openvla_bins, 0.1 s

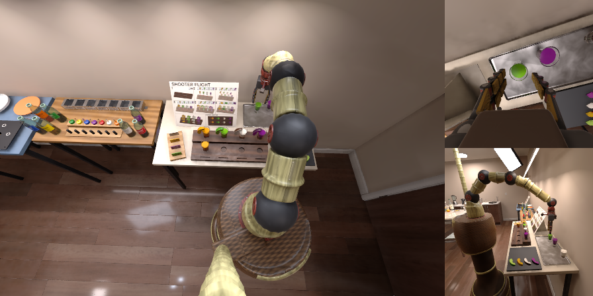R 250 -319 1159, 0 43 90, 96 25 -12, 64. Camera 1034, 0 -43 -90

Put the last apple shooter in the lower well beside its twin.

128 131 134 128 128 128 123
